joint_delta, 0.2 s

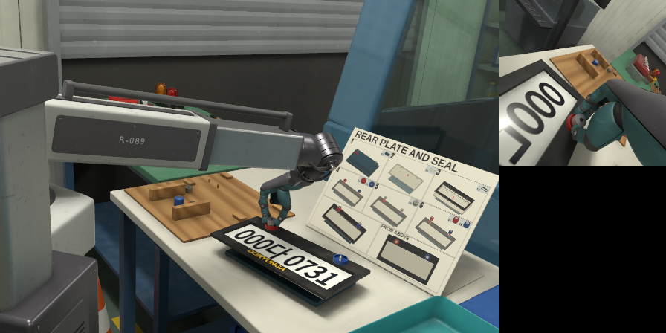R joints 45 79 199 35 -92 -111, 560 -362 878, 0 0 -100, 44 90 0, 16, tips 15 33 122, 24 63 123, 6 65 123, -8 31 77, -18 32 69. Torso joints 703. Base. Camera -648 -539 1444, 92 19 -34, 22 -97 8

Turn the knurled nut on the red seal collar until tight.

R511491443532675714484t502513495i498493498m500492497r500499496l502500496 B500500500
